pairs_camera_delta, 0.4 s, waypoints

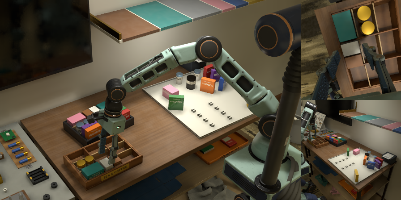R -167 208 1572, -16 87 47, -60 -46 65, 60. Base. Camera 1163, 3 -83 -56

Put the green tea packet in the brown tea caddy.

position x=+82 y=-88 z=+81 rotation rx=-0.7 ry=+8.2 rz=+6.9 grip=-12 | base forward=+0 left=+0 turn_left=+0.0
